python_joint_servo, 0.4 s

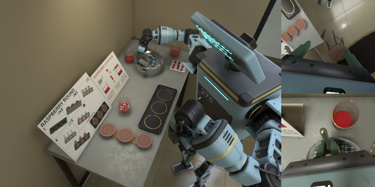R joints 125 127 -110 100 -106 69 9, 190 -729 964, 31 -19 -93, -55 -84 -1, 15. L joints 115 35 -70 95 104 -116 65, 440 181 1248, 0 0 -100, 1 100 0, 110. Torso joints 499. Base. Camera 748 464 1970, -30 -61 -74, -90 44 1
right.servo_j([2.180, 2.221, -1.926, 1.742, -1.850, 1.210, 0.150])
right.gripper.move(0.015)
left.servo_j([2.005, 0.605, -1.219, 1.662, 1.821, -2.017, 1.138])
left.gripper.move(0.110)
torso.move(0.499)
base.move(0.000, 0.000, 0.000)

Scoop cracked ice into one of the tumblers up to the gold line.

right.servo_j([2.181, 2.185, -1.959, 1.695, -1.821, 1.277, 0.142])
right.gripper.move(0.000)
